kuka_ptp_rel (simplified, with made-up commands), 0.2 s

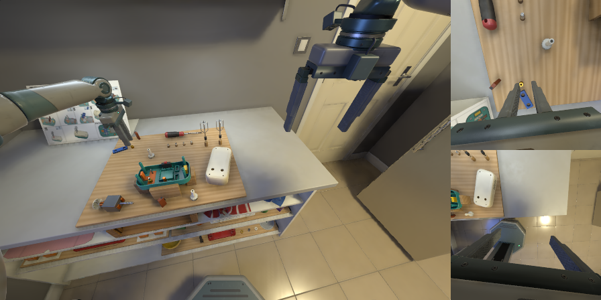R joints 126 47 -92 118 -56 100 -107, 452 -224 1194, 0 0 -100, 0 -100 0, 128. L joints 99 50 -107 68 100 -83 -61, 702 476 933, -1 -1 -100, -98 -22 1, 30. Torso joints 676. Base. Camera 139 1 1406, 73 0 -69, 0 -100 0

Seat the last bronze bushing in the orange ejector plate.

L: PTP_REL {A1 -1.21, A2 -0.71, A3 0.33, A4 -2.24, A5 0.03, A6 0.29, A7 -2.33}
